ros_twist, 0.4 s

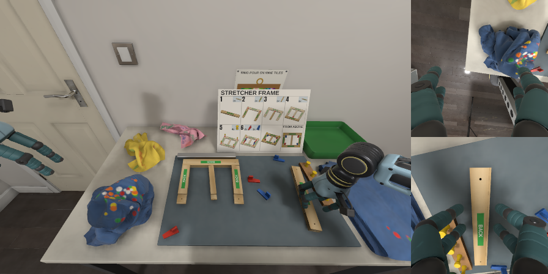R 315 -405 860, 1 1 -100, 31 95 1, 46, tips 18 -31 131, 19 31 131, -19 31 131, -19 -31 131. L 399 371 1082, 0 0 -100, 0 -100 0, 112, tips 19 66 131, 19 -66 131, -19 -66 131, -19 66 131. Base. Camera 135 -12 1357, 74 -11 -66, -14 -99 0

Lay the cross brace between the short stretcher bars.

right_twist: {linear: {x: 0.038, y: 0.066, z: 0.000}, angular: {x: 0.00, y: 0.00, z: 0.04}}
right_gripper: {position: 0.036}
right_thumb: {thumb_x: 0.000, thumb_y: 0.011, thumb_z: -0.001}
right_index: {index_x: 0.000, index_y: -0.013, index_z: 0.000}
right_middle: {middle_x: 0.000, middle_y: -0.016, middle_z: 0.000}
right_ring: {ring_x: 0.000, ring_y: 0.013, ring_z: 0.000}
left_twist: {linear: {x: 0.000, y: 0.000, z: 0.000}, angular: {x: 0.00, y: 0.00, z: 0.00}}
left_gripper: {position: 0.112}
left_thumb: {thumb_x: 0.000, thumb_y: 0.000, thumb_z: 0.000}
left_index: {index_x: 0.000, index_y: 0.000, index_z: 0.000}
left_middle: {middle_x: 0.000, middle_y: 0.000, middle_z: 0.000}
left_ring: {ring_x: 0.000, ring_y: 0.000, ring_z: 0.000}
cmd_vel: {linear: {x: 0.000, y: 0.000}, angular: {z: 0.000}}
